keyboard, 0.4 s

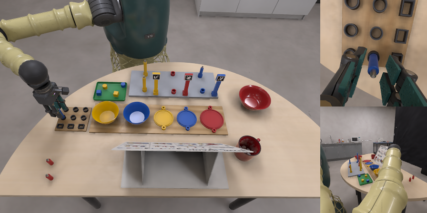R -421 752 510, 0 100 0, -18 0 -98, 34. Camera 827, 3 81 58, 100 -4 0

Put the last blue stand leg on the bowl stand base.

> j1 x32
